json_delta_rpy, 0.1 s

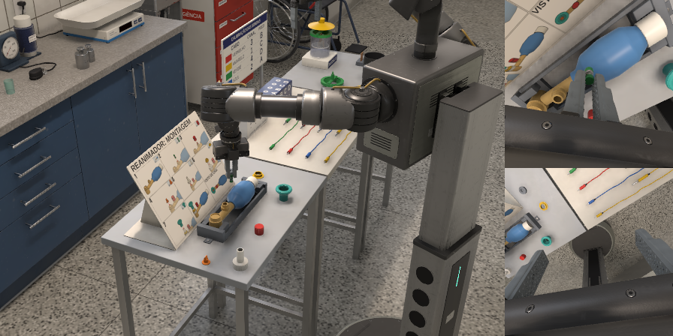R 587 -103 530, 0 0 -100, 0 -100 0, 110. L 504 335 132, 0 0 -100, -49 -87 0, 11. Camera -876 1585 1265, 61 -60 -51, -70 -72 0

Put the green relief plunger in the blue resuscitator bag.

{"right": {"position": {"x": 0.1, "y": 0.4, "z": 0.0}}, "left": {"position": {"x": -10.2, "y": 15.3, "z": -2.1}, "rotation": {"roll": 0.3, "pitch": -0.1, "yaw": 2.5}, "grip": 0.07}}
